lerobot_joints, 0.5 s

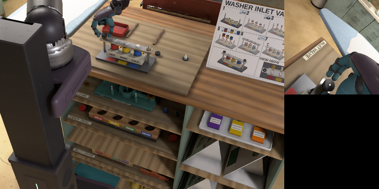R joints -25 74 -58 92 -92 -92 22, 503 4 1003, 0 -1 -100, -12 99 -1, 30, tips 15 24 124, 23 69 125, 6 69 125, -10 40 66, -22 39 59. Torso joints 882. Base. Camera -699 -502 1856, 71 19 -68, 29 -96 3
{"j1.pos": -25.5, "j2.pos": 74.0, "j3.pos": -57.9, "j4.pos": 91.7, "j5.pos": -92.3, "j6.pos": -92.1, "j7.pos": 22.3, "grip.pos": 31, "thumb_x.pos": 15.1, "thumb_y.pos": 24.2, "thumb_z.pos": 124.0, "index_x.pos": 23.5, "index_y.pos": 69.0, "index_z.pos": 125.0, "middle_x.pos": 6.4, "middle_y.pos": 69.3, "middle_z.pos": 125.2, "ring_x.pos": -10.1, "ring_y.pos": 40.3, "ring_z.pos": 65.7, "little_x.pos": -21.7, "little_y.pos": 39.5, "little_z.pos": 59.2, "t1.pos": 882.0, "forward.pos": 0.0, "left.pos": 0.0, "turn_left.pos": 0.0}

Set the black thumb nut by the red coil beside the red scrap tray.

{"j1.pos": -36.3, "j2.pos": 64.7, "j3.pos": -54.0, "j4.pos": 118.6, "j5.pos": -54.9, "j6.pos": -59.6, "j7.pos": 59.2, "grip.pos": 31, "thumb_x.pos": 15.3, "thumb_y.pos": 24.4, "thumb_z.pos": 124.0, "index_x.pos": 23.4, "index_y.pos": 68.9, "index_z.pos": 125.0, "middle_x.pos": 6.4, "middle_y.pos": 69.1, "middle_z.pos": 124.9, "ring_x.pos": -10.1, "ring_y.pos": 40.0, "ring_z.pos": 65.2, "little_x.pos": -21.5, "little_y.pos": 39.5, "little_z.pos": 59.3, "t1.pos": 881.4, "forward.pos": -0.1, "left.pos": 0.0, "turn_left.pos": 0.0}
